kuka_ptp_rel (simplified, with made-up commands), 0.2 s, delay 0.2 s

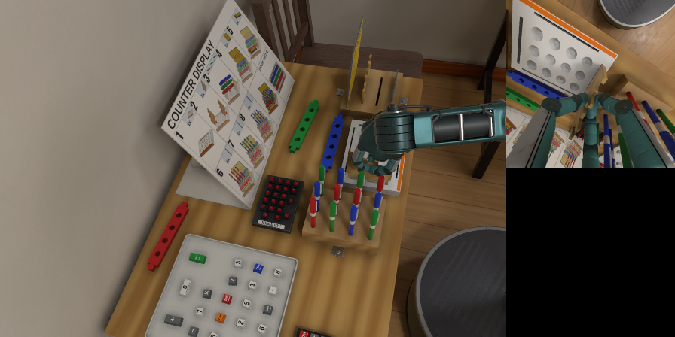R joints -42 13 76 -43 -96 -69, 422 188 87, 16 2 -99, -38 93 -4, 0, tips 0 -12 152, 5 3 151, -6 3 151. Torso joints 802. Base. Camera 178 734 936, 43 -38 -82, -77 -63 -11

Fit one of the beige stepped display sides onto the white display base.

PTP_REL {A1 0.00, A2 0.17, A3 -1.15, A4 0.05, A5 0.72, A6 0.66}
GRIP(21.4)
